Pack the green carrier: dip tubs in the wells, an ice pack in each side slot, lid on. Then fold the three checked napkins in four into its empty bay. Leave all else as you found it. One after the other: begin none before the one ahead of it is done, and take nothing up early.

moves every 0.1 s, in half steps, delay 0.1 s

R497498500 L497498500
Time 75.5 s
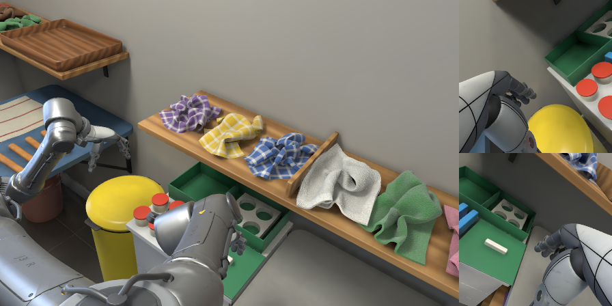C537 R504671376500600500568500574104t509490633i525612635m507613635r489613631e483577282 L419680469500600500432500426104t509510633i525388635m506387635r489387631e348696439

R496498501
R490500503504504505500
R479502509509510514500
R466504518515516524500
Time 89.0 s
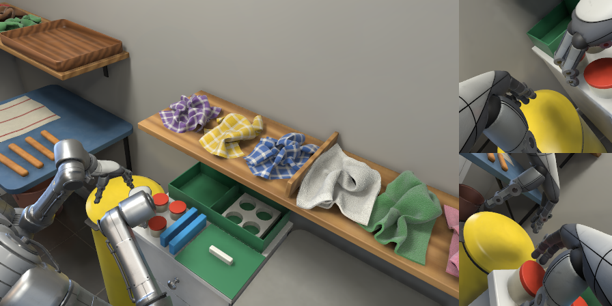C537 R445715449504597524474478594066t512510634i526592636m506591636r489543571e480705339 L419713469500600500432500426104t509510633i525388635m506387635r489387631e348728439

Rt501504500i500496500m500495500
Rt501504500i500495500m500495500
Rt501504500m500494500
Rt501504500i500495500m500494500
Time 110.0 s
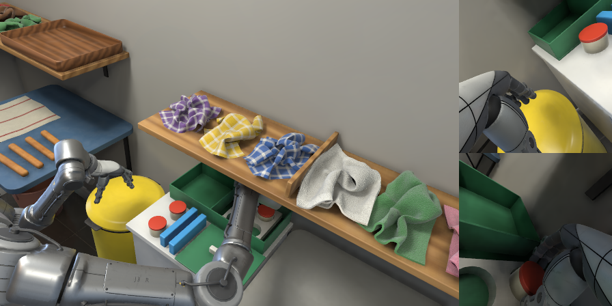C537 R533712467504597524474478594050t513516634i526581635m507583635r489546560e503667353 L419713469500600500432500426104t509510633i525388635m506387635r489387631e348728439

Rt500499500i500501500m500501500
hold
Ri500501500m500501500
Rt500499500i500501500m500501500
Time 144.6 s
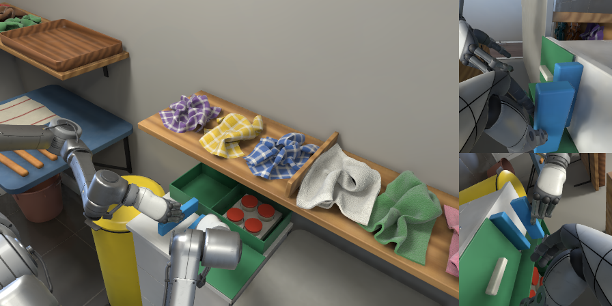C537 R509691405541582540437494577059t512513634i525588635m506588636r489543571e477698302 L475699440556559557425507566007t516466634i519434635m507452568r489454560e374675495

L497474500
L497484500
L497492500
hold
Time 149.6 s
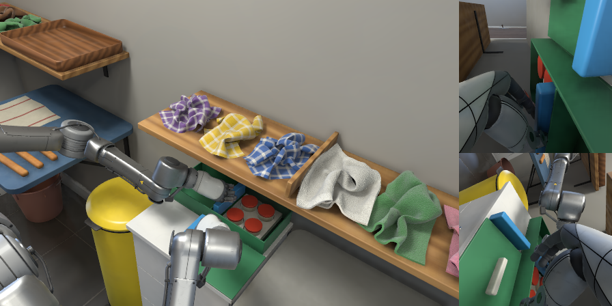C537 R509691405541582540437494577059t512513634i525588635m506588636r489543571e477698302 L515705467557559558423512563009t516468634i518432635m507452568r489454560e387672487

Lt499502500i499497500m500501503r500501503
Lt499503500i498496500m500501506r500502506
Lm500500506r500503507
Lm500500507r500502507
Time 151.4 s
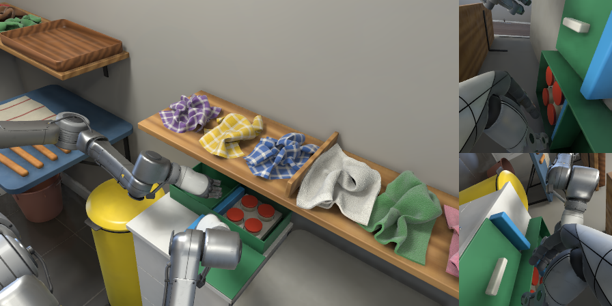C537 R509691405541582540437494577042t514521634i526580635m507579635r489543571e476698302 L498696458549565559418512555014t515471634i516428636m507453580r489457571e381669493

Rm500498500r500500501 L423486470489486509500
Rt500505500i500497500m500497500r500500499 L424486480488484507500
R491498505502498496500t500501500i501500500m500501500r500500499 L425486494484482505500
R485502510505496493500i500501500r499500500 L428486507480480504500
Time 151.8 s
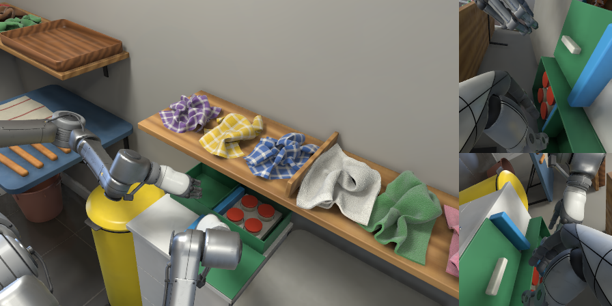C537 R508691406542581541436494576037t514525634i526578635m507577635r489543570e476698302 L480693455539573556411514543014t515471634i516428636m507453580r489457571e376671496

R474506522508492491500r500500501 L429488517477480503500
R464510532511488486500e477532519 L430488519476480502500
R461512537513486484500t500499500 L427488518476480502500
R461514537514486483500 L427486518478478502500
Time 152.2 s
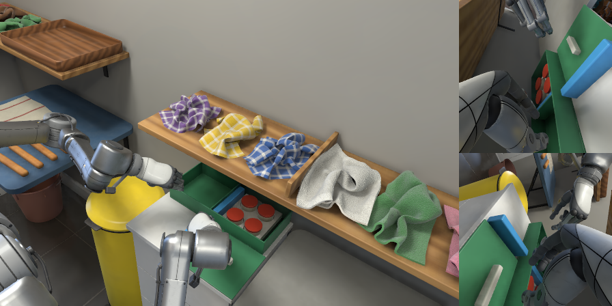C537 R502693412545574550430495571040t514523634i526579635m507579635r489543571e472704305 L467691458531582548406519529014t515471634i516428636m507453580r489457571e366675500

R459514536514488483500 L428488520478478502500e454510517
R459514536516488485500 L428488520476480502500
R461512537514488486500 L427488521476480502500
R462512536513486484500 L428488520477480503500
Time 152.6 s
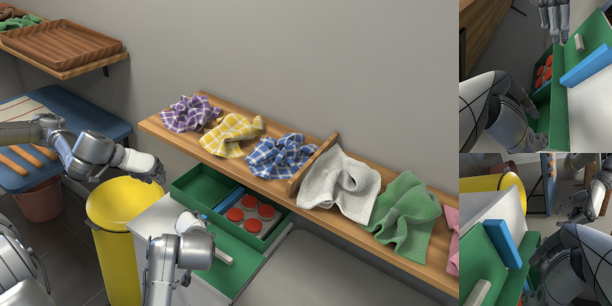C537 R494696421548563561423496564040t514523634i526579635m507579635r489543571e466710308 L452689461524589538403521512014t515471634i516428636m507453580r489457571e355677503

R464514535514486483500e468528518 L434490518480480504500
R464518532514486483500 L445490514483484501500
R466524531511490488500 L459492510488488502500
R473530527505494493500 L474496506491492502500
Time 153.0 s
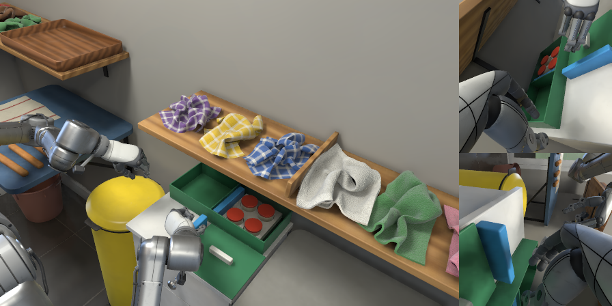C537 R487700429548551571417500556040t514523634i526579635m507579635r489543571e459716311 L440687464519594528402521498014t515471634i516428636m507453580r489457571e346679505

R481536521 L487498503
R487536516502500499500
R491526508
R493516504
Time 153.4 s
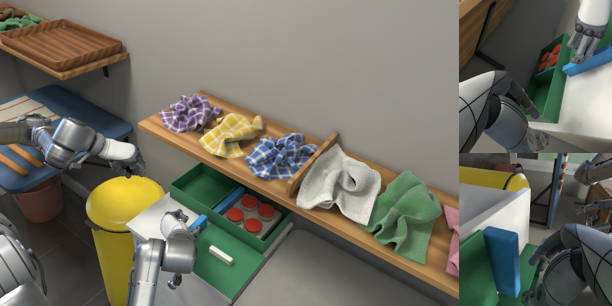C537 R485707432548550572417500556040t514523634i526579635m507579635r489543571e454719312 L439687465519594527402520496014t515471634i516428636m507453580r489457571e345680505

Re494506508
hold
hold
hold
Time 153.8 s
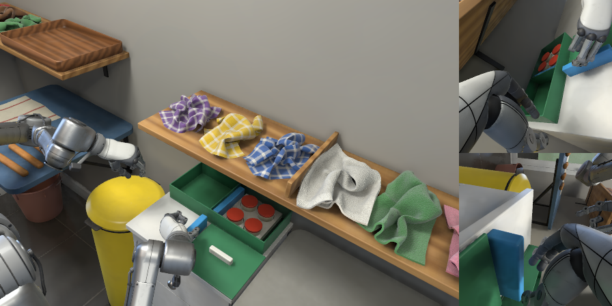C537 R484708432548550572417500556040t514523634i526579635m507579635r489543571e453720312 L439687464519594527402520496014t515471634i516428636m507453580r489457571e345680505

hold
R500502500t500501500i500498500m500498500
R500506500i500499500m500499500
R497512500t500506499i500497499m500497499r500500499
R497516500t500502500i500498500m500498500r499500500
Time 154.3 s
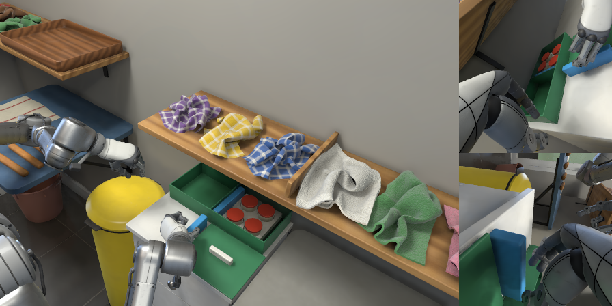C537 R484709432548550572417500556036t514525634i525577635m507577635r489543571e453720312 L439687464519594527402520496014t515471634i516428636m507453580r489457571e345680505

R499518498t500502500i500499500r500500499
R499518498t500505499i500497500m500497499r500500498
R497518500t500499500i500501500m500499500r500500501
R497516500i500500501m500501500r500500501
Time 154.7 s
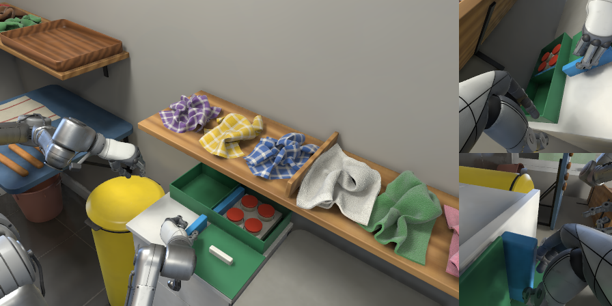C537 R484714432548550572417500556030t515529633i525575635m507574635r489543570e451720311 L439687464519594527402520496014t515471634i516428636m507453580r489457571e345680505

R497510500i500501500
R497504500t500499501
hold
hold
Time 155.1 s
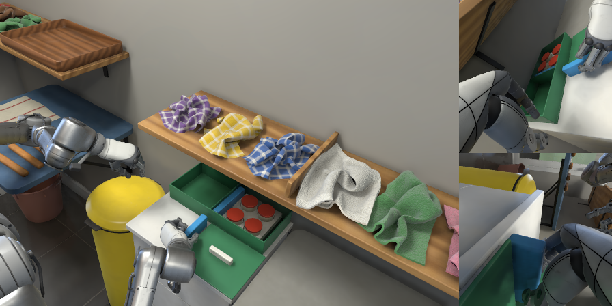C537 R484715432548550572417500556034t514526634i525576635m507576635r489543571e450721310 L439687464519594527402520496014t515471634i516428636m507453580r489457571e345680505

R499498498
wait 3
Rt501504500i500498500m500497500
Rt501506500i500496500m500496500
Rm500496500
Rt501505500i500496500m500496500
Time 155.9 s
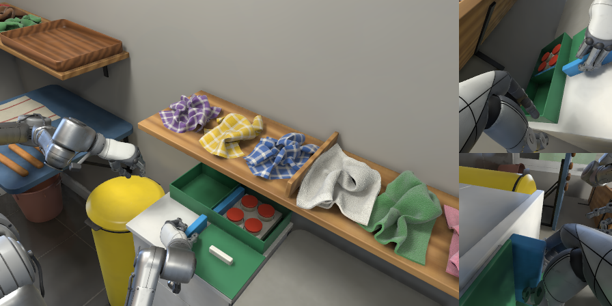C537 R484715432548550572417500556027t515530634i525573635m507573635r489543571e450721310 L439687464519594527402520496014t515471634i516428636m507453580r489457571e345680505

Rt501504500i500496500m500496500
Rt501505500i500496500m500496500
Rt500500499i500496500m500495500
Rt500505498i500499499m500498499
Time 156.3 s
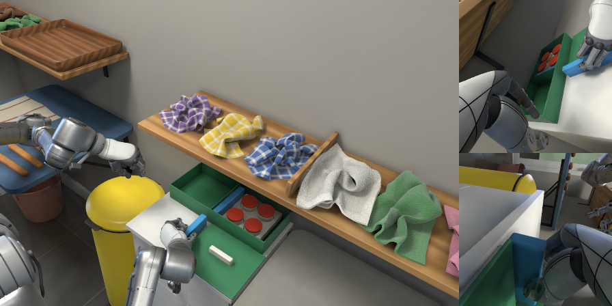C537 R484715432548550572417500556020t516533635i526569635m507569635r489543571e450721310 L439687464519594527402520496014t515471634i516428636m507453580r489457571e345680505

Rt501516495i499495498m499495497r500500498
Rt503525492i498491497m499492496r500500497
Rt502525491i498489497m499489495r500500497
Rt502523491r500500497
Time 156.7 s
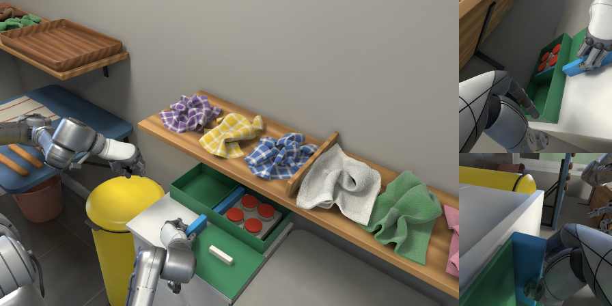C537 R484715432548550572417500556017t516536634i525569635m506569635r489543569e450721310 L439687464519594527402520496014t515471634i516428636m507453580r489457571e345680505

Rt502523491i499488496r500500497
Rt502522492r500500497
Rt501522492m500488495r500501497
R499496498t501522491r500501497
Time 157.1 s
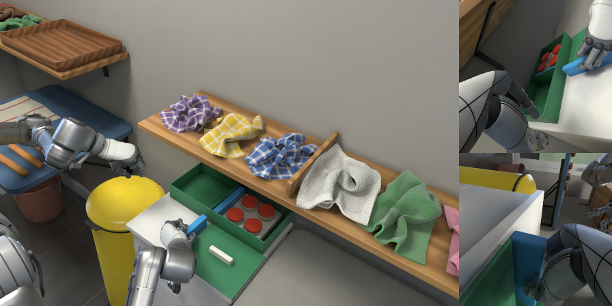C537 R484715432548550572417500556017t516536634i526569635m506569635r489543565e450721310 L439687464519594527402520496014t515471634i516428636m507453580r489457571e345680505

R497490500t501522491r500501497
R497480500t501523491
R497468500t501523492r500501498e513498513
R499460498t501522492e515496516
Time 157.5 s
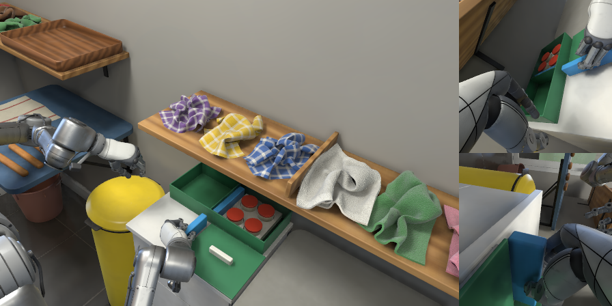C537 R484713432548550572417500556017t516536633i526569635m507569635r489545562e452720311 L439687464519594527402520496014t515471634i516428636m507453580r489457571e345680505

R497456500t501523492r500502499
R497456500t501523492
R498458501t501523492
R499460498t501523491
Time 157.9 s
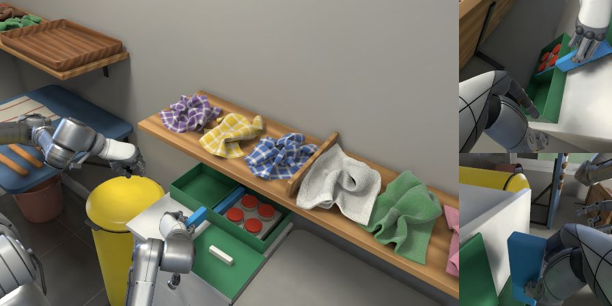C537 R484703432548550572417500556017t516536634i526569635m507568635r489547560e456719314 L439687464519594527402520496014t515471634i516428636m507453580r489457571e345679505

R497464500t501523491
R497472500t501523491
R499480498t501523491
R500486500t501522491
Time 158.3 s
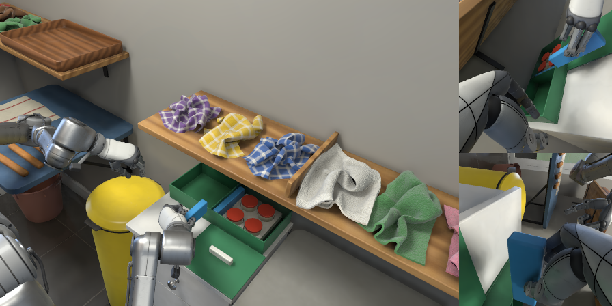C537 R484698432548550572417500556017t516536634i526569635m507569635r489547560e460717315 L439687464519594527402520496014t515471634i516428636m507453580r489457571e345680505

Rt501522491e499502508
Rt501522492
Rt501522492
Rt501522492
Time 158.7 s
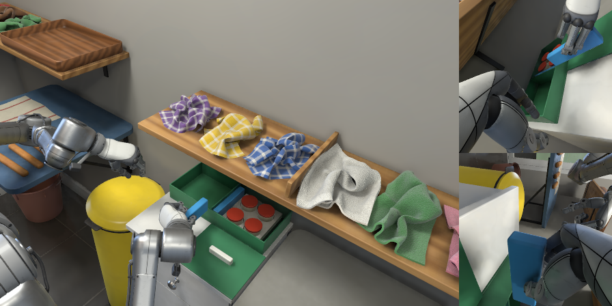C537 R484697432548550572417500556017t516536633i526569635m507568635r489547560e459717316 L439687464519594527402520496014t515471634i516428636m507453580r489457571e345679505

R502498496t501522492
R511498494t501522492
R528498490t501522492
R547498485t501522492
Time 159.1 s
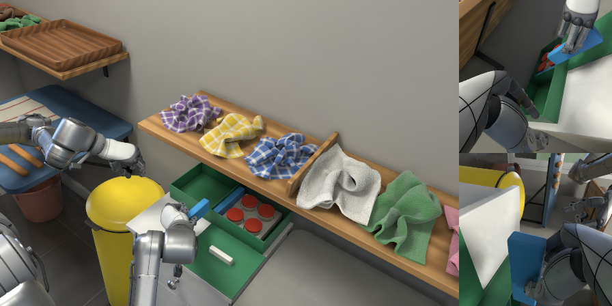C537 R487697431548550572417500556017t516536633i526568635m507568635r489547560e461716314 L439687464519594527402520496014t515471634i516428636m507453580r489457571e345679505

R560496479501500502500t501522492e524478483
R565496478t501522492
R565498478501502502500t501522492
R563498479t501522492
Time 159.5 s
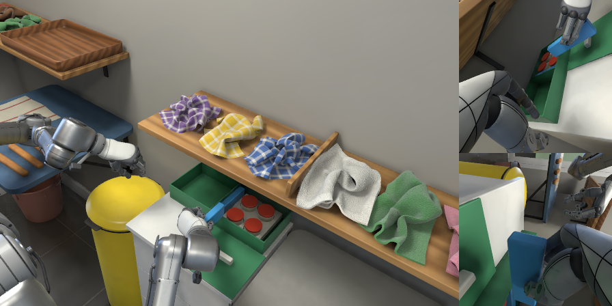C537 R503697427548550572417498556017t516536633i526568635m507568635r489547560e466711310 L439687464519594527402520496014t515471634i516428636m507453580r489457571e345679505

R563498479t500522492
R563496479t500522492
R564496484500502500500t500522492e523484502
R566496490t500522492
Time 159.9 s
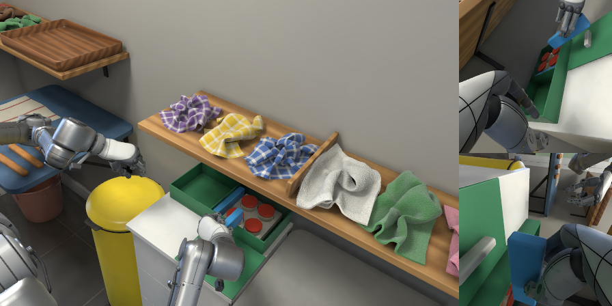C537 R517697423548550572418498557017t516536634i526568635m507568635r489547560e471706308 L439688464519594527402520496014t515471634i516428636m507453580r489457571e345680505

R567496497t500522492
R567498502t500522492
R564498509t500522492
R563498513t500522492
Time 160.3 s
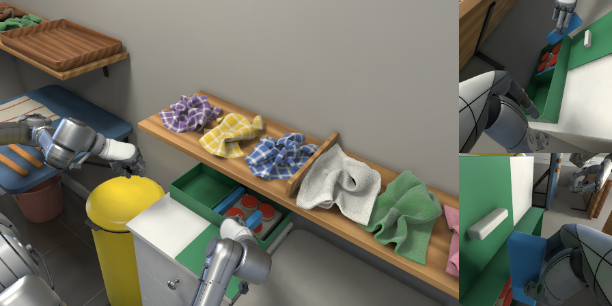C537 R530697423548550572418498557017t516536634i526568635m507568635r489547560e477702312 L439687464519594527402520496014t515471634i516428636m507453580r489457571e345680505

R561496520t500522492
R560496529t500522492
R552498538t500522492
R545498546t500522492
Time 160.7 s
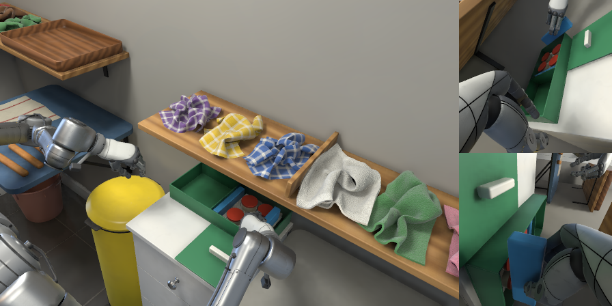C537 R543698429548550572418498557017t516536634i526568635m507568635r489547560e484697321 L439687464519594527402520496014t515471634i516428636m507453580r489457571e345680505

R539496548t500522492
R532496546t500522492
R522500533t500522492
R511506517t500522492
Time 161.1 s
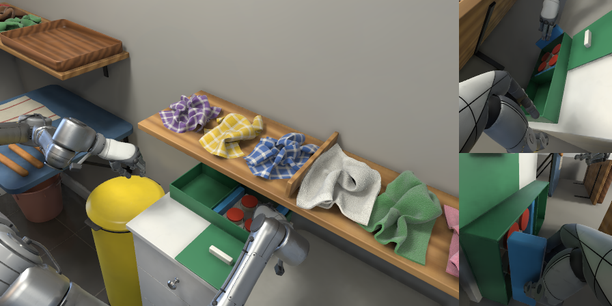C537 R551698439548550572418498557017t516536634i526568635m507568635r489547560e489694331 L439688464519594527402520496014t515471634i516428636m507453580r489457571e345680505

R503506503t500522492
Rt500522492
R497498500t500522492
Rt500522492
Rt500522492
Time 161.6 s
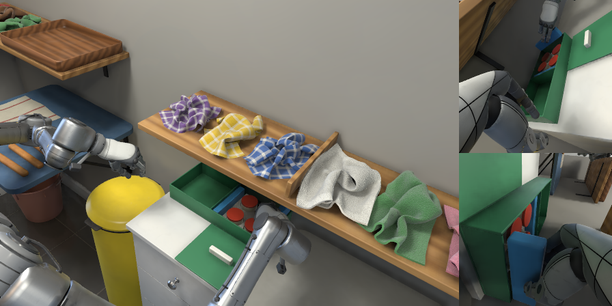C537 R551699439549550572418498557017t516536634i526568635m507568635r489547560e489694332 L439687464519594527402520496014t515471634i516428636m507453580r489457571e345680505

Rt500522492
R494498499t500522492
R496502501t500522492
R496508501t500522492
R496512501t499522492
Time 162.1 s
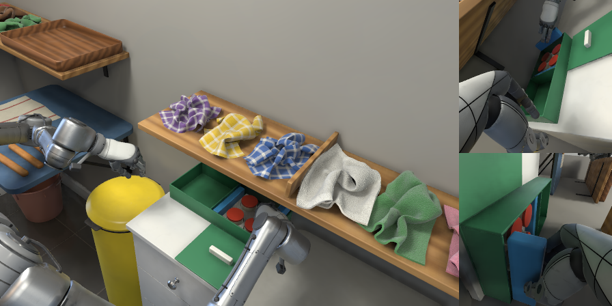C537 R551700439549550572418498557017t516536634i526568635m507568635r489547560e489695332 L439687464519594527402520496014t515471634i516428636m507453580r489457571e345680505

R497512500t499522492i498488496
R497510500t499522492
R497510500t499522492
R496510498t499522492
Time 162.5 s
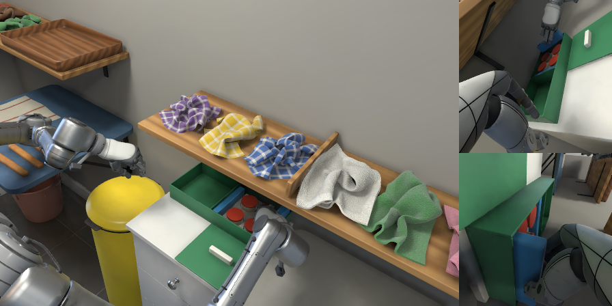C537 R551703440548550572418498557017t516536634i526568635m507568635r489547560e488696332 L439687464519594527402520496014t515471634i516428636m507453580r489457571e345680505

R497508500t499522492
R497506500t499522492
R497502500t499522492
R497500500t499522492
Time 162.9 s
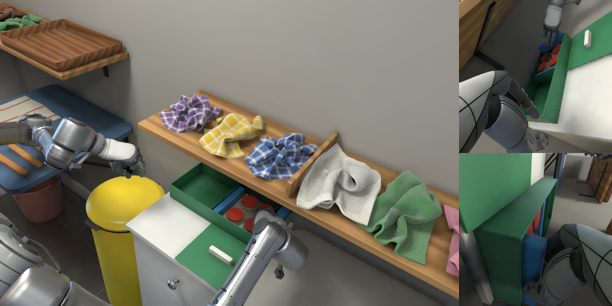C537 R551706439549550572418498557017t516536634i526568635m507568635r489547560e487697332 L439687464519594527402520496014t515471634i516428636m507453580r489457571e345680505

R497498500t499522492
Rt499522492
Rt499522492
Rt499522492
Rt499511497i499494499m500494498
Rt500501500i500499500m500499500
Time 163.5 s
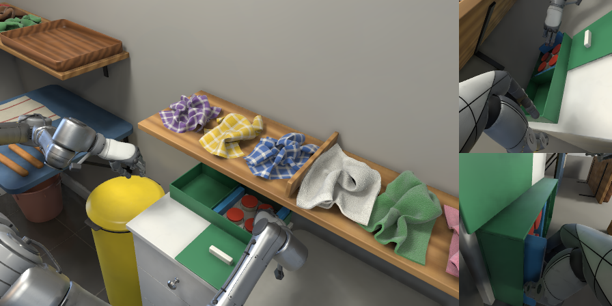C537 R551706439549550572418498557017t516535634i525568635m507568635r489547560e487697332 L439687464519594527402520496014t515471634i516428636m507453580r489457571e345680505

Rt500499500i500501500m500501500
hold
Rt500500499i500501499m500501499
Ri500501500m500501500
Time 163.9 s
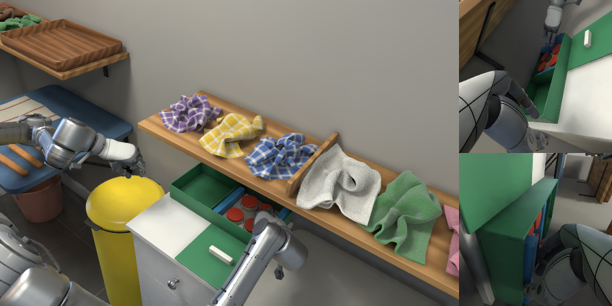C537 R551706439549550572418498557020t516534634i526570635m507570635r489547560e487697332 L439687464519594527402520496014t515471634i516428636m507453580r489457571e345680505

Rt499495500i500504500m500504500r500498504
Rt499494501r500497507
Rr500497507
Ri500501501m500501501r500499506
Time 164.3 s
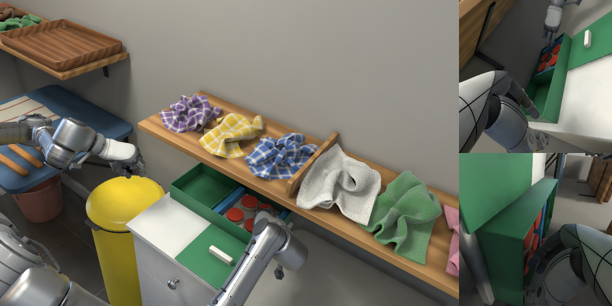C537 R551706439549550572418498557029t515529634i526573635m507573635r489544567e487697332 L439687464519594527402520496014t515471634i516428636m507453580r489457571e345680505

Rr500500504
hold
hold
R496488498t500497500i500502500m500503500r500500501
R493478495t499494500i500506500m500506500
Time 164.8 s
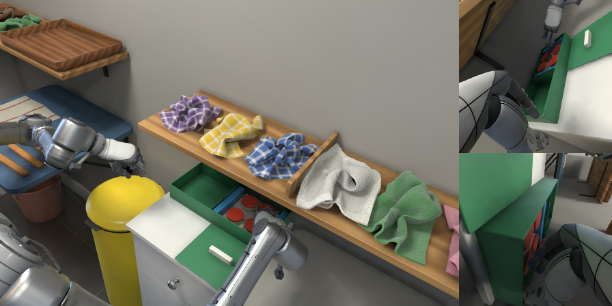C537 R551706439549550572418498557030t515528634i526574636m507574636r489544571e487697332 L439687464519594527402520496014t515471634i516428636m507453580r489457571e345680505

R479470484t499491500i500509500m500509500
R462470472t498489500i500511500m500510500
R450478464t498489500i500511500m500511500
R444488460t498489500i500511500m500511500e472522456
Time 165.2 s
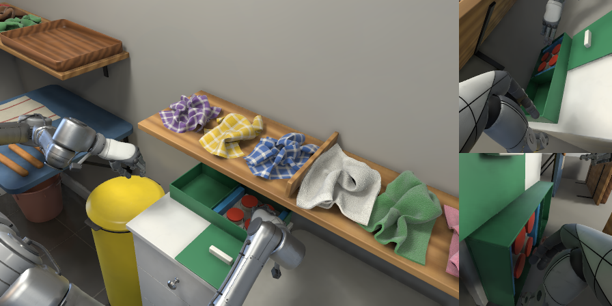C537 R546700435549550571418498557052t513517634i526585636m507585636r489544571e485698325 L439687464519594527402520496014t515471634i516428636m507453580r489457571e345680505

R443496459t498489500i500510500m500511500
R442498457t498489500i500510500m500510500
R440498458t498489499i500510499m500510499
R441498460t498490499i500511499m500511499
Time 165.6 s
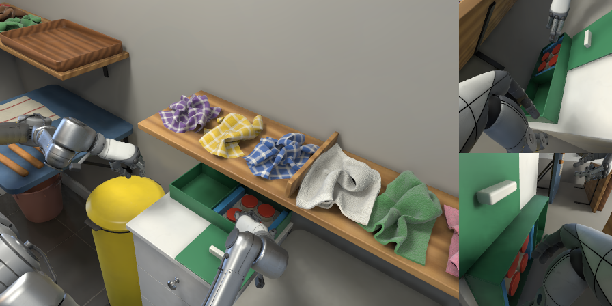C537 R534700426549550571418498557080t511503634i526599636m507599636r489544571e478702314 L439688464519594527402520496014t515471634i516428636m507453580r489457571e345680505

R440506464498500501500t499492500i500508500
R439514470497500503500
R440520474493500504500t500499500
R440524477493500504500e467516475
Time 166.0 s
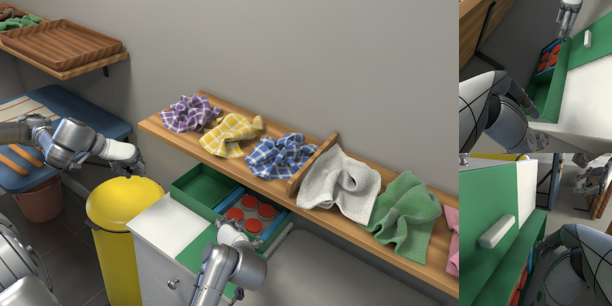C537 R521702419549552570418498558100t509493634i526609636m507608635r489544571e471705305 L439687464519594527402520496014t515471634i516428636m507453580r489457571e345680505

R445524480493502504500
R452520482493502504500
R464514488
R478508492
